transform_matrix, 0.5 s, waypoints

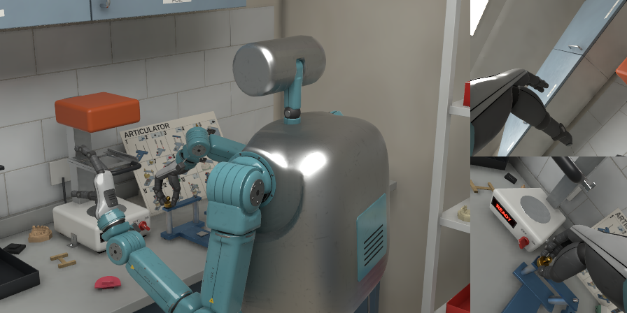R 541 -181 1022, 0 0 -100, 100 -4 0, 17, tips 14 30 124, 24 63 125, 7 63 125. L 497 217 1236, 97 -6 23, 23 8 -97, 96, tips 15 12 123, 21 -106 124, 4 -106 125. Base. Camera -610 1304 1735, 50 -81 -29, -85 -52 -1
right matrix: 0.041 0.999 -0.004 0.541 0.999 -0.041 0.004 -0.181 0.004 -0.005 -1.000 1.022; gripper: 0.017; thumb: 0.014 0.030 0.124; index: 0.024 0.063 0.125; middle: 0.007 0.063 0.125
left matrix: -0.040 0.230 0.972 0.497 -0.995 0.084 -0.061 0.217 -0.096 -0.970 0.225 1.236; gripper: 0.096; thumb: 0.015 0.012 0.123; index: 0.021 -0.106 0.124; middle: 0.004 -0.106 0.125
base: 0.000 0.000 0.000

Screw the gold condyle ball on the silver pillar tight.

right matrix: 0.314 0.949 -0.007 0.542 0.949 -0.314 -0.003 -0.180 -0.005 -0.005 -1.000 1.022; gripper: 0.003; thumb: 0.017 0.040 0.122; index: 0.023 0.059 0.124; middle: 0.006 0.059 0.124
left matrix: -0.041 0.229 0.972 0.497 -0.995 0.084 -0.061 0.217 -0.096 -0.970 0.225 1.236
